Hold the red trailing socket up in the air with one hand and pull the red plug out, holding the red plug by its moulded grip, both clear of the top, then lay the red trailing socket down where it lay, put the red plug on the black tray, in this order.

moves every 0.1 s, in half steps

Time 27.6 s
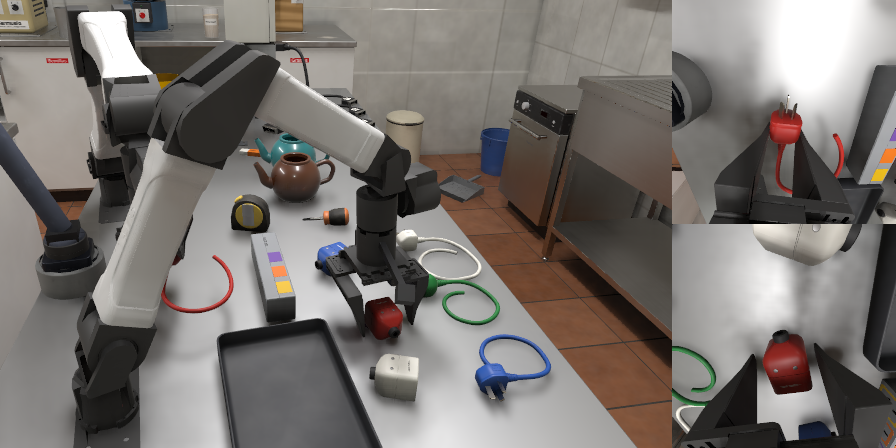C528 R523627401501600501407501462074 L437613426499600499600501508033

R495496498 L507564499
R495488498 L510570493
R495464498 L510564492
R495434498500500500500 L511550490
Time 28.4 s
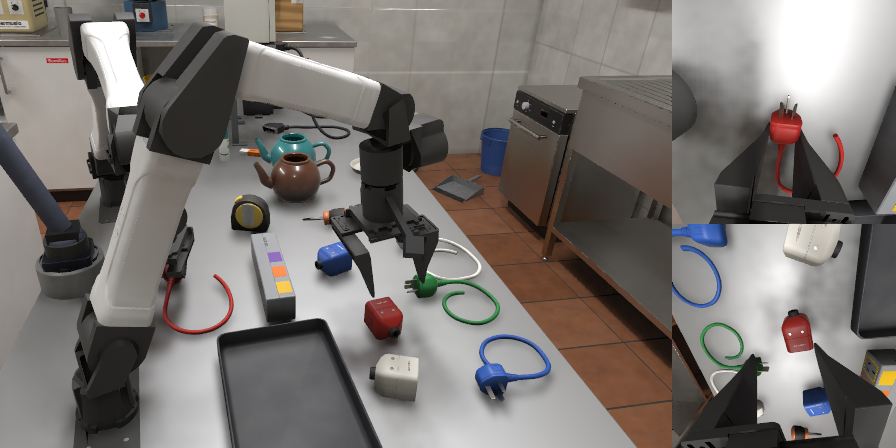C528 R526607403506600504408508462075 L436623427498600501600501508033

R473414481495500506500 L512524488
R473444481
hold
R483486488
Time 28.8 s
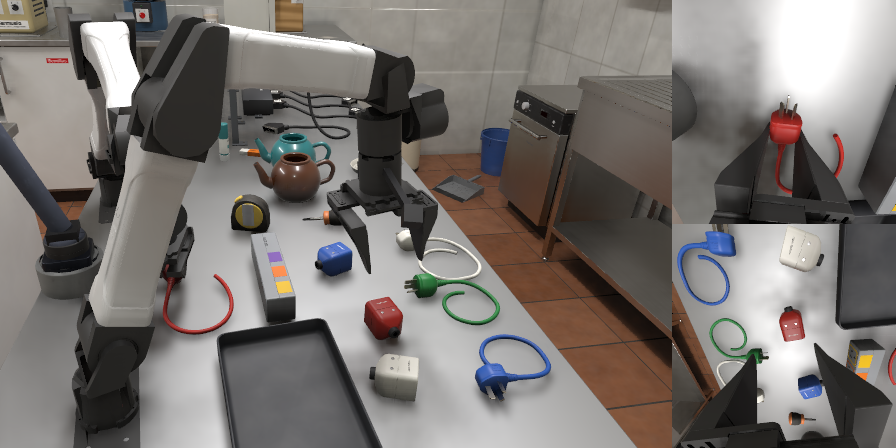C528 R524599402504600503408505462075 L436623427499600502600501508033

hold
hold
L508516493497502497533
L504510495
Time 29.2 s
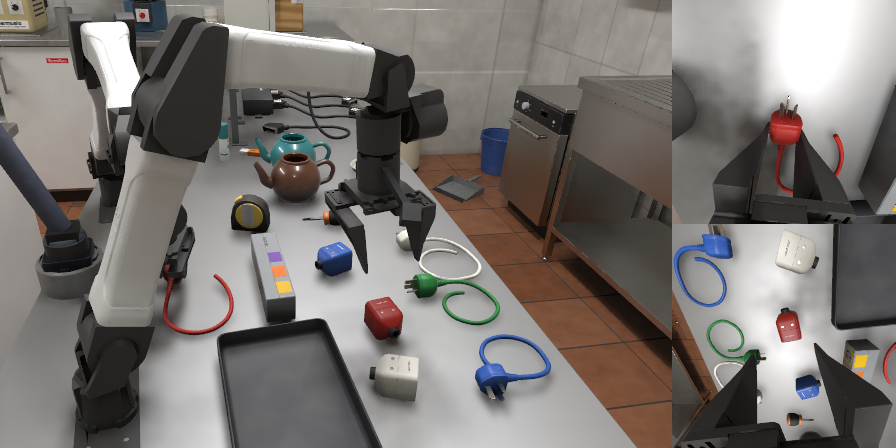C528 R523599401503600502408504462075 L436624427499600502600501507046

L504508495
hold
L503494497
L503490497497500497500
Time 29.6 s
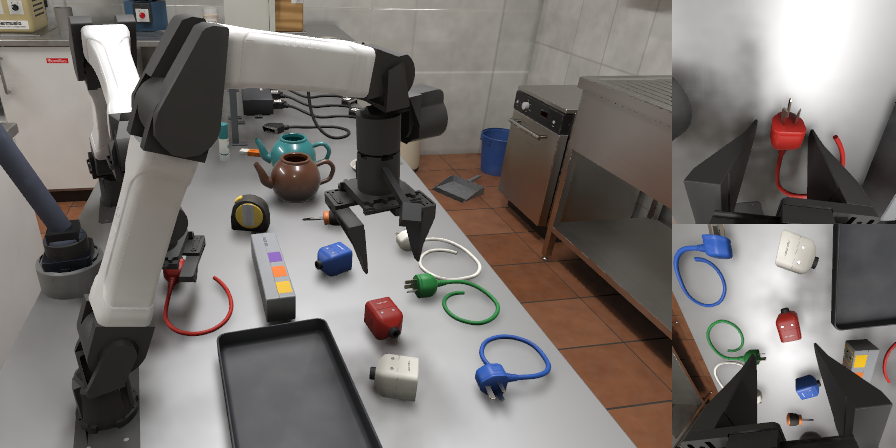C528 R523599401503600502408503462075 L436624427499600501600501507066

L503470497
L506444501494500495500
L509410513492498494500
L515382535491494491500
